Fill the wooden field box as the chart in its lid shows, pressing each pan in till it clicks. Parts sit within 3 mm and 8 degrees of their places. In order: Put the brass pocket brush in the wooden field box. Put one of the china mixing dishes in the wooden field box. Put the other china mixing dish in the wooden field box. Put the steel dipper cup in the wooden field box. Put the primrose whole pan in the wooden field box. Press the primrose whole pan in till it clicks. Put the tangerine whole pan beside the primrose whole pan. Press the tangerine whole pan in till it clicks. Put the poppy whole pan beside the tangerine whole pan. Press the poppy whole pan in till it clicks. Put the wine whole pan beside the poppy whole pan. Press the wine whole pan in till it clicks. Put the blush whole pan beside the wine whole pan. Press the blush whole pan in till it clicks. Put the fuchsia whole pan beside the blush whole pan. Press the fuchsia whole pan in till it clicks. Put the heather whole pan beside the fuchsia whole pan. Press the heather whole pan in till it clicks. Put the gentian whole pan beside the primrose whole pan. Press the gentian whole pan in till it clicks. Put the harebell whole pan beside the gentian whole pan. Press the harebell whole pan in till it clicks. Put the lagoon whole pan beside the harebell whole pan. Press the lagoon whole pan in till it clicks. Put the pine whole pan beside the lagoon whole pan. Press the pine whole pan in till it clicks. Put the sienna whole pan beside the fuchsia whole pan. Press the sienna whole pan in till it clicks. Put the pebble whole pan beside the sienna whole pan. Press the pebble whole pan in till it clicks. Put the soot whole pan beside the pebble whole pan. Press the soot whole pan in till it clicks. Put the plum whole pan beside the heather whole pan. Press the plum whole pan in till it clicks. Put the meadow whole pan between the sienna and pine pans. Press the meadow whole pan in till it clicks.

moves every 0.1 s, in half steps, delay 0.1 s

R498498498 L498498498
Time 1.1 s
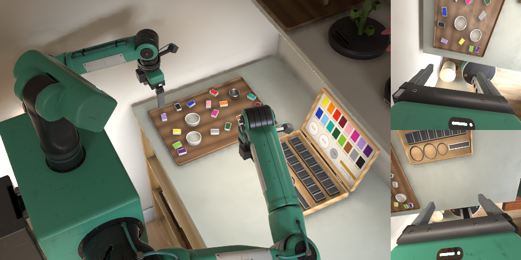C551 R532824473500600500545500411110e545787382 L456827553499600500544500410110e366793544

B500500496
B501500486
B501501473
B502501460
B502501448
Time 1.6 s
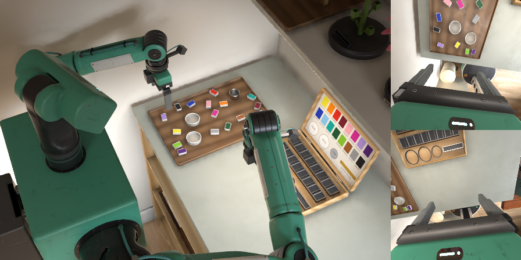C551 R537824465500600500538500407110e543787373 L467827550499600500537500407110e377793548

B503501439
B503502432
B504502427
B504502426
B504501428
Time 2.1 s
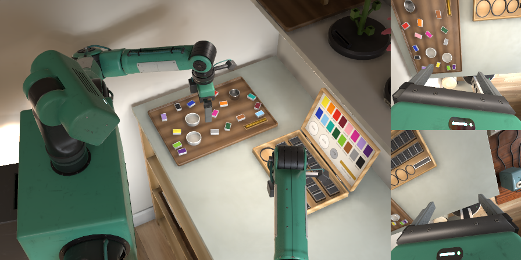C551 R550824434500600500513500401110e533787343 L505827533499600500513500401110e417793554

B503501430
B503501437
B502501446
B502501457
B501501469
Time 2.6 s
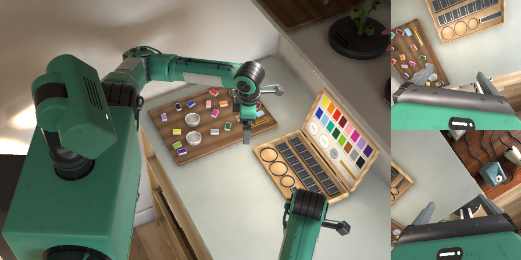C551 R555824404500600500490500400110e518787320 L533827511499600500490500400110e452793552

B501501483
hold
hold
hold
hold
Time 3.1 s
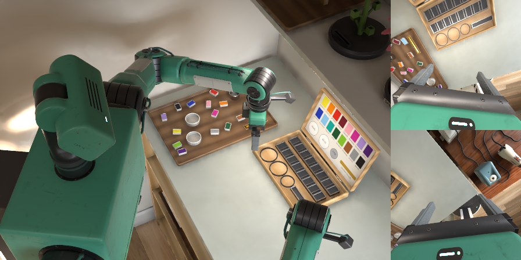C551 R555824400500600500488500401110e516787318 L536827508499600500487500401110e456793551

hold
Le504484509
Le507450526
Le511422537
Le513414535
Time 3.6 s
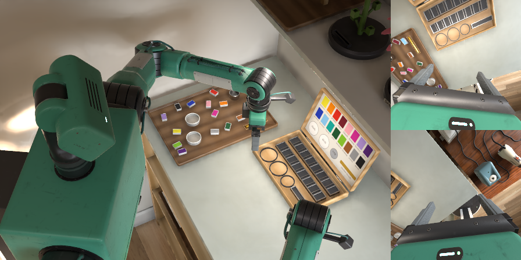C551 R555824400500600500488500401110e516787317 L536827508499600500487500401110e457783556

L496498497e516414530
Le519412524
Le519420518
L498496498e518432512
Le517450506
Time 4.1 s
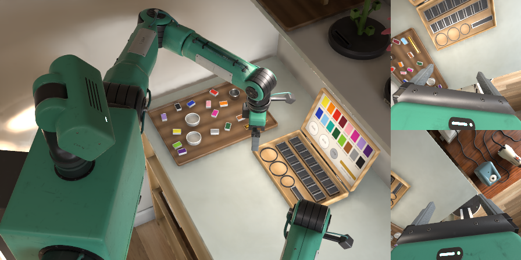C551 R555824400500600500488500401110e516787317 L536827508499600501488500401110e462760562

Le516458503
L496498497e510474502
Le510480500
hold
L496496497500502500500e506494499
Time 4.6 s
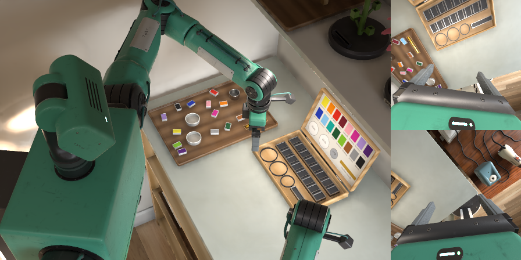C551 R555824400500600500488500401110e516787317 L536827508499600500488500401110e464751563

Le506494499
hold
Le508496500
hold
hold
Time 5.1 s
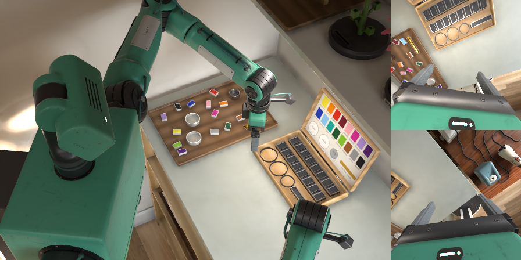C551 R555824400500600500488500401110e516787317 L536827508499600500487500401110e465748563

hold
Re501500504 L498498500e506496499
Le506496499
hold
L496498497
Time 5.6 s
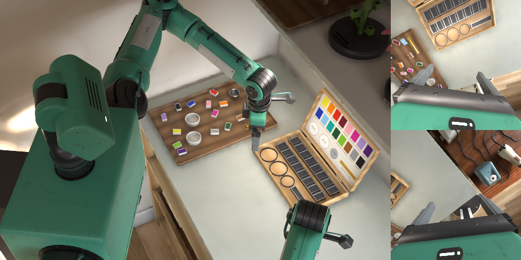C551 R555824400500600500488500401110e516787318 L536827509499600500487500401110e465747563

Re502500502 Le506494499
hold
hold
hold
hold
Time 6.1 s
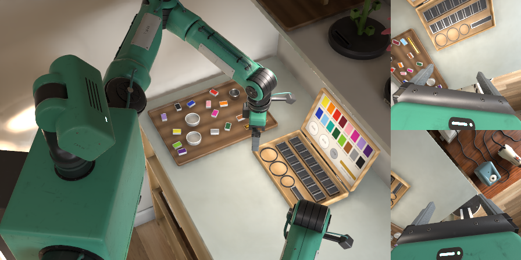C551 R555824400500600500488500401110e516787317 L536827508499600500487500401110e466746563

hold
L500506510500516500460
L501518523500534500460
L502530537500552500460
L506540550500570498460
L506548560500582498460
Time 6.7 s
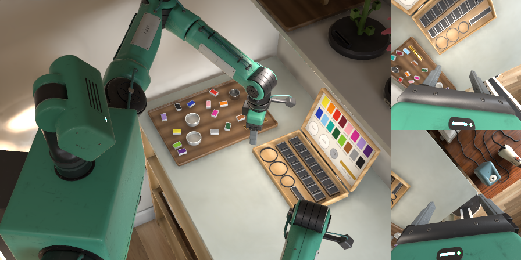C551 R555824400500600500488500401110e516787318 L537833515499600500458500409055e464746563

L507550565500590498473
L506550567500592498500
L507548565502592498500
L507548565502592498500
L507546565500592498500
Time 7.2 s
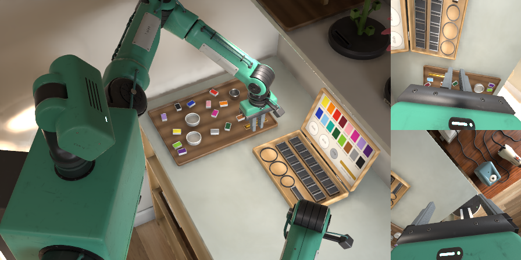C551 R555824400500600500488500401110e516787317 L539847533500600500404500471017e464747563

L507544565500592498500
L507544565500592498500
L507542565500592498500
L507538565500590498500
L506532560502586498500e524516495
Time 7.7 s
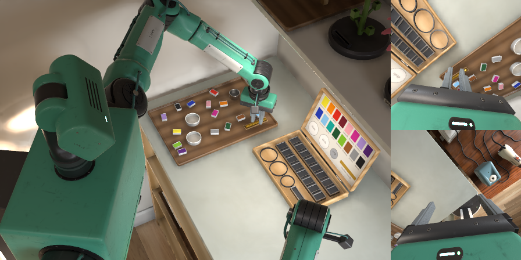C551 R555824400500600500488500401110e516787317 L541860552500600500416500554017e467750562

L505526552502576498500
L506514540500556498500
L501510525500538500500
L498508512502520500500
L498510502
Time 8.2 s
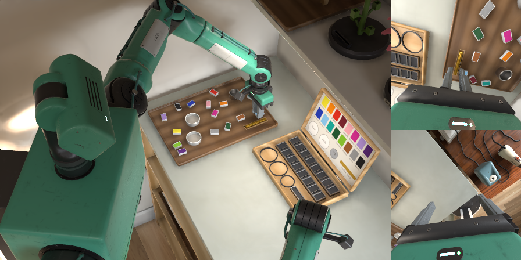C551 R555824400500600500488500401110e516787317 L543866563500600499456501590017e470753561

hold
L498500498500500500500
hold
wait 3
L496494497
hold
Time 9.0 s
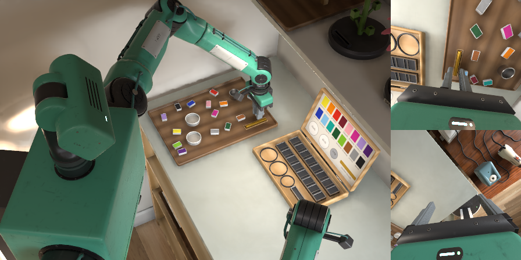C551 R555824400500600500488500401110e516787317 L543867563500600500457500590017e470753561

L496494497
hold
hold
hold
L499516506
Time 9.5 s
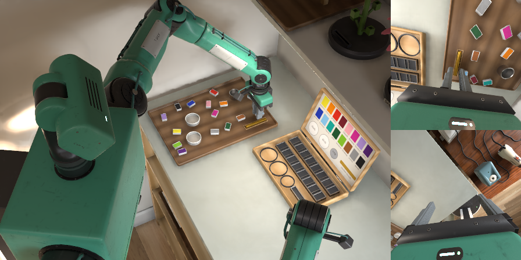C551 R555824400500600500488500401110e516787317 L543867563500600500457500590017e470753561

L501534515500498500500
L502542511
L499540504
L498532498
L496522497500500498500
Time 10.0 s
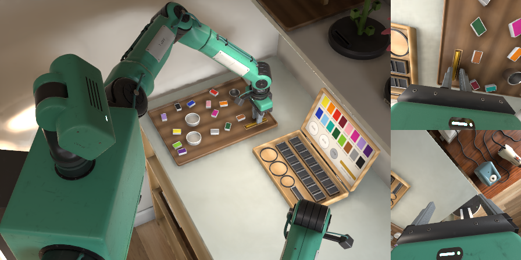C551 R555824400500600500488500401110e516787317 L543877566499600500456500590017e474759559

L496514497
L498510500
hold
hold
hold
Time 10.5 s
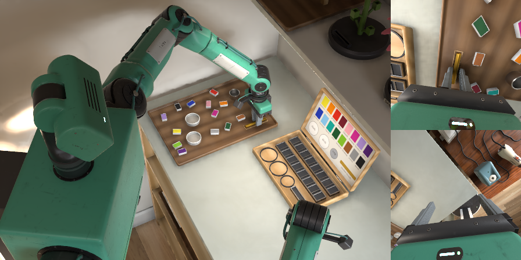C551 R555824400500600500488500401110e516787318 L543878566500600499456501590017e475760559

hold
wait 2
L498502498
L498498500
R498498500
hold
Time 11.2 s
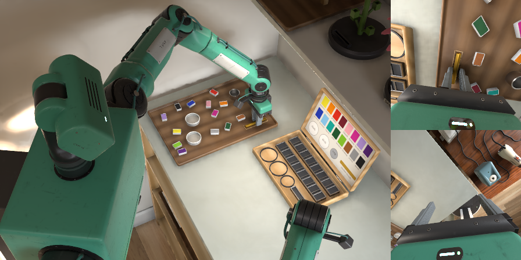C551 R555824400500600500488500401110e516787318 L543878566500600499456501590017e475760559

L498498498
hold
L498498498500500500490
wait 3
L498496500
L498486500
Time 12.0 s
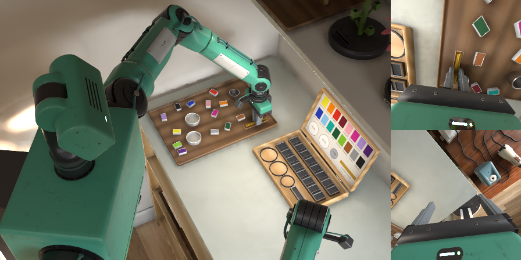C551 R555824400500600500488500401110e516787317 L543878565500600499456500590011e475760559

L499472496500498500500
L505454478500490500500
L511444455500478500500
L521462429502462500500
L530484404500450500500
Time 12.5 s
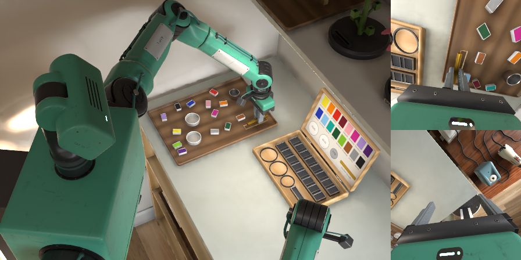C551 R555824400500600500488500401110e516787317 L545869559500600500445500584011e473756560

L535496389500442502500e540520484
L537498383500438500500e549522480
L538496379500436500500
L535496381498436500500
L538496379498436500500
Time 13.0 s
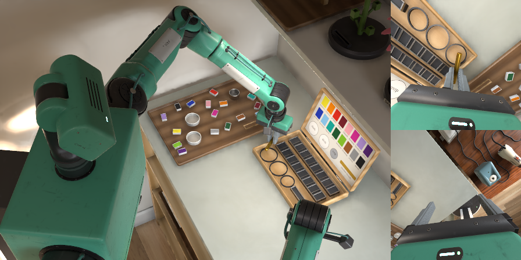C551 R555824400500600500488500401110e516787318 L556869529500600500409500542011e484762555

L535498381500436502500
L538498379500436502500
L537498381500436500500
L534496389500440500500e562532448
L529496402500448500500e555526450
